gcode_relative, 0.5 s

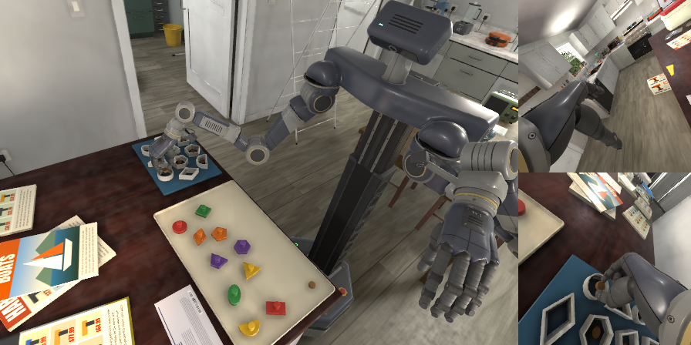R 567 -460 51, -4 0 -100, 100 -4 -4, 9, tips 15 29 125, 15 62 125, 7 44 72, -10 40 64, -22 39 58. L 489 380 410, 40 15 -91, -85 -31 -42, 96, tips 15 12 123, 21 -106 124, 4 -106 125, -13 -107 122, -28 -104 102. Base. Camera 880 356 821, -53 -52 -67, -77 63 12

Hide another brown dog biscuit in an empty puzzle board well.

T1 G91 G1 X-0.4 Y0.6 Z-1.7 A0.0 B0.0 C0.0 S5.1
T2 G91 G1 X-0.1 Y0.4 Z-0.1
